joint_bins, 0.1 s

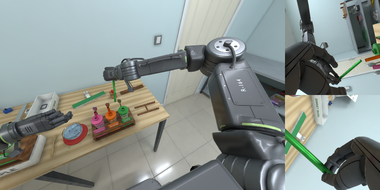R joints 113 33 -112 108 41 -38 9, 610 -35 312, 82 -15 -55, 18 98 0, 5, tips 14 30 104, 20 48 105, 7 47 105, -8 36 47, -18 35 42. L joints 25 82 -32 121 -21 36 33, 458 188 272, 76 -53 -37, 47 84 -25, 36, tips 12 -15 104, 20 -64 105, 6 -64 105, -8 -34 55, -18 -33 49. Torso joints 773. Base. Head -20 43. Camera 133 -33 599, 68 -25 -68, -35 -94 0

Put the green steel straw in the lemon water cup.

128 128 128 127 128 129 128 0 128 128 128 128 128 128 128 128 128 128 128 128 128 128 128 129 127 127 128 126 128 130 113 128 128 128 128 128 128 128 128 128 128 128 128 128 128 128 128 125 147 118 128 128
